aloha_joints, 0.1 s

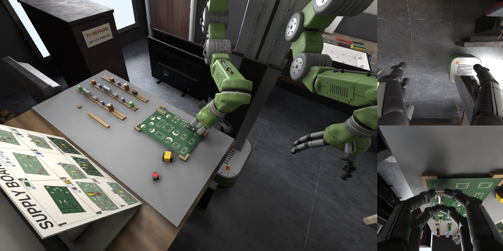R joints -37 -2 58 48 83 164 134, 451 -26 55, 0 -42 -91, 100 1 0, 12, tips 18 -14 146, 18 13 146, -18 5 145, -18 -5 145. L joints 32 -38 90 65 70 -159 128, 370 380 117, 0 0 -100, 0 -100 0, 126, tips 18 74 147, 18 -74 147, -18 -74 147, -18 74 147. Torso joints 755. Base. Camera 844 175 579, -56 -33 -76, -57 82 5
[0.560, -0.658, 1.569, 1.129, 1.218, -2.778, 2.229, 1.00, 0.018, 0.074, 0.147, 0.018, -0.074, 0.147, -0.018, -0.074, 0.147, -0.018, 0.074, 0.147, -0.643, -0.026, 1.016, 0.837, 1.449, 2.863, 2.334, 0.09, 0.018, -0.014, 0.146, 0.018, 0.013, 0.146, -0.018, 0.005, 0.145, -0.018, -0.005, 0.145, 0.755, 0.000, 0.000, 0.000]

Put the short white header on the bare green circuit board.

[0.560, -0.658, 1.569, 1.129, 1.218, -2.778, 2.229, 1.00, 0.018, 0.074, 0.147, 0.018, -0.074, 0.147, -0.018, -0.074, 0.147, -0.018, 0.074, 0.147, -0.642, -0.027, 1.008, 0.846, 1.453, 2.859, 2.336, 0.00, 0.018, 0.007, 0.135, 0.018, -0.018, 0.129, -0.018, -0.023, 0.127, -0.018, 0.022, 0.127, 0.755, 0.000, 0.000, 0.000]
